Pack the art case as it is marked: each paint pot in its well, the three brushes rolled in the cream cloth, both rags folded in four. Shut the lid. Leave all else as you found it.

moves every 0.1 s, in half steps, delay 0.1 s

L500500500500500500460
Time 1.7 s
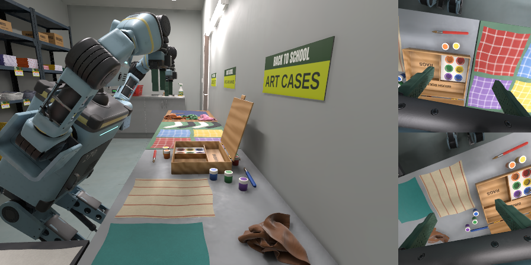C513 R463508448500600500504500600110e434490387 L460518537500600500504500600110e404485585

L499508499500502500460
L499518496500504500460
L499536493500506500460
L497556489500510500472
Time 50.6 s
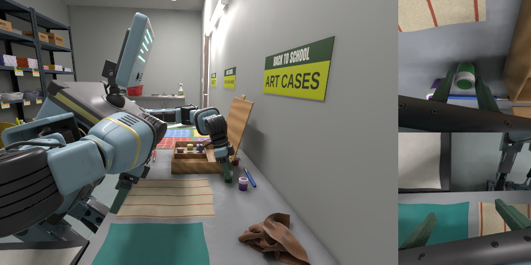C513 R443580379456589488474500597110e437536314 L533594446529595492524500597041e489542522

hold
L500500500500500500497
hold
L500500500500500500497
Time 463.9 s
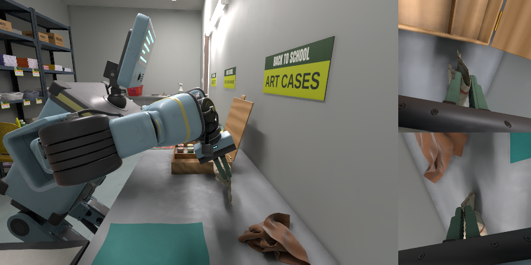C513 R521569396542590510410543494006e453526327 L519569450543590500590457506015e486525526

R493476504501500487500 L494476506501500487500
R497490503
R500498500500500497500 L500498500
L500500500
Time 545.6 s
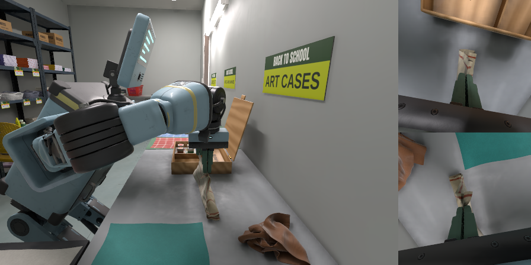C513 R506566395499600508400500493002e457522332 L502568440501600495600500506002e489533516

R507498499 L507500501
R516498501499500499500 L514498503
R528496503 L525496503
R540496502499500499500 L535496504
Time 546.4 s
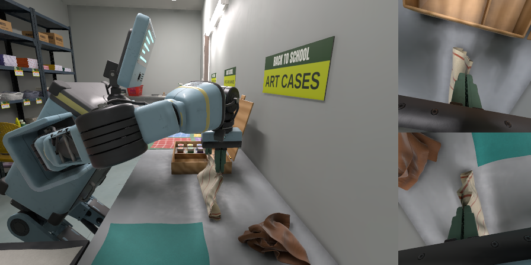C513 R517566396500600507400501493002e463523338 L512568440501600494600500506002e489533514

R540528500e517510517 L538528504501500496500
R537532500500500494500e516514513 L535530504
R535538501e514518511 L533532501500500497500
R533538501500500494500e513518510 L531536502501500496500
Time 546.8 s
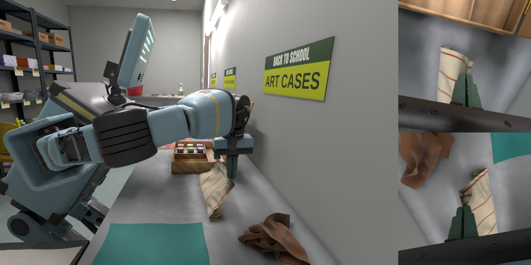C513 R525572397503600507400503493002e467525341 L520574441503600495600498507002e490536513

R528542500e511518508 L528540503501500496500
R523542500500500497500e509518506 L523540503501500496500
R517544500500500497500e506516503 L518540501500500497500
R516542498e507516504 L516540501500500497500
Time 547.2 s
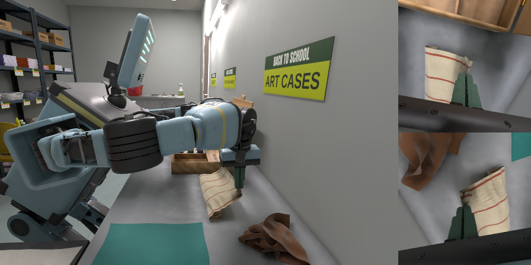C513 R532581397505600507400506493002e469529344 L527582441506600496600495507002e490540512

R511532500500500497500 L510532501
R507520499 L507520501
R501510499
L500504500
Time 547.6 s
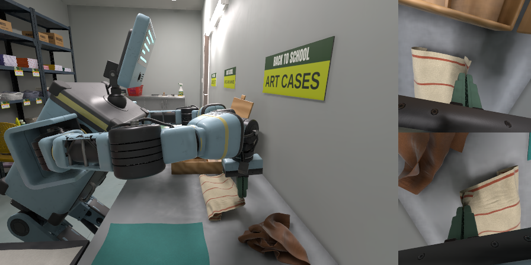C513 R534588397507599508401507493002e470532344 L529588442507600495600493507002e490543512

hold
hold
R501506499 L500504500
R500514500499500501500 L500510500
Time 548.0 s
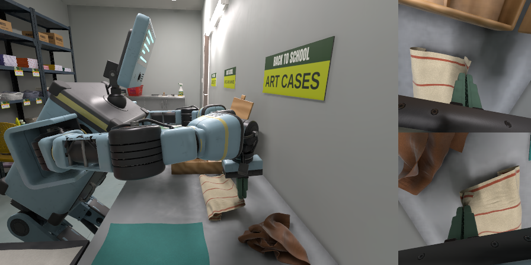C513 R534588397507599508401507493002e470532344 L529589442507600495600493507002e490543512

R500520500 L500518500
R500524500499500501500 L499524501500500503500
R497526500500500503500 L497526500e500508503
R494526500500502503500 L497524500500500503500
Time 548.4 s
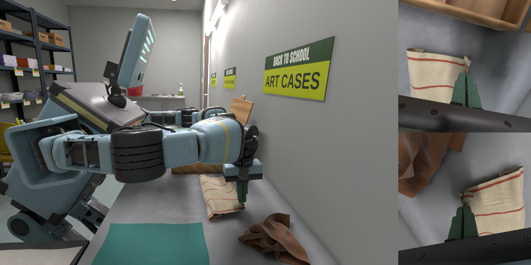C513 R534592397506600507400506493002e471534344 L529592442506600495600494507002e490545512

R496522499500502503500 L494518500500500503500
R497514500499500501500 L494514500
R497508500499498501500 L499508501499500501500
hold
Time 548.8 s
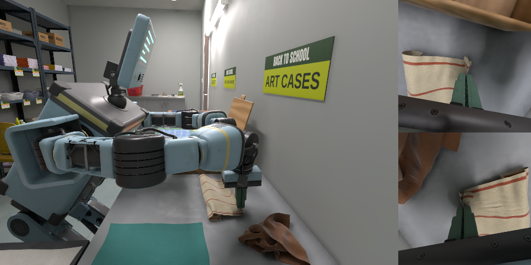C513 R533597397504600507400504494002e471536344 L528597441504600495600496507002e490547512

hold
hold
R500498500500500500518 L500500500500500500518
hold
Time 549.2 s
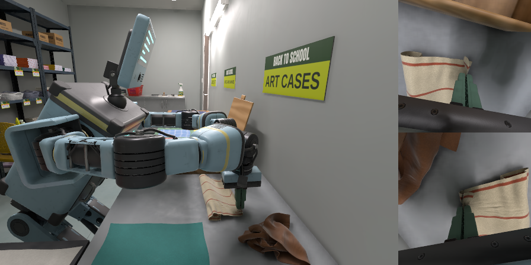C513 R533597397503600507400504493002e472537344 L528597442504600495600496507002e490547513

hold
hold
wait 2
R503496500 L500494500
R503490500 L503488500
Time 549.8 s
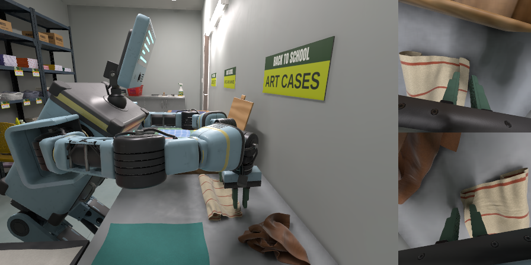C513 R533597397503600507400504493020e472537344 L528597442504600495600497507020e490548513

R503480500 L503480500
R501472499501502501500 L499470501501500501500
R489464494 L489462506
R473460488500500503530e481474482 L475460509501500501530
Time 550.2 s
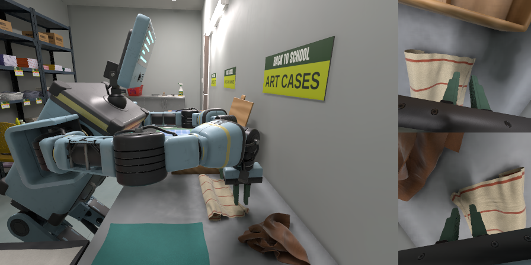C513 R533593397503600507400503494020e472535345 L528593442504600495600497507020e490545512

R457466484 L458468509500500503500
R443474481500500503500 L446476509e499486527
R436484480500500503500 L441486509500500503500e499490527
R438492484500500503500 L444492509e499496524
